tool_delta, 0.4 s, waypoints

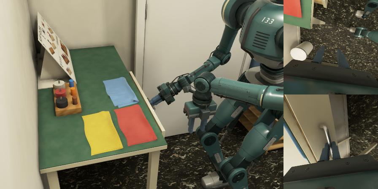R 82 887 1244, -82 51 -26, 48 86 15, 10. L 238 713 845, 0 100 0, 95 0 30, 40. Base. Camera 1583, 2 55 83, 100 -4 0

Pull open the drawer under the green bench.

R498555407500500500496 L500500500
